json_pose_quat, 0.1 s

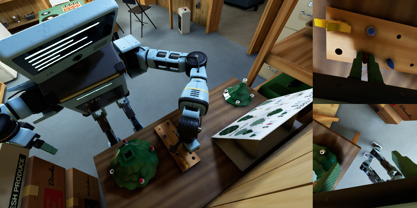R 333 -252 277, -1 -1 -100, -70 -71 1, 110. L 552 246 37, 0 0 -100, -100 3 0, 12. Base. Camera 746 67 727, -58 22 -78, 51 85 -13
{"right": {"position": [0.333, -0.252, 0.277], "rotation": [0.005, 0.925, -0.379, -0.002], "gripper": 0.110}, "left": {"position": [0.552, 0.246, 0.037], "rotation": [0.001, 0.696, -0.718, 0.000], "gripper": 0.012}, "base": [0.000, 0.000, 0.000]}

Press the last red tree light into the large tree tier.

{"left": {"position": [0.552, 0.246, 0.047], "gripper": 0.000}}
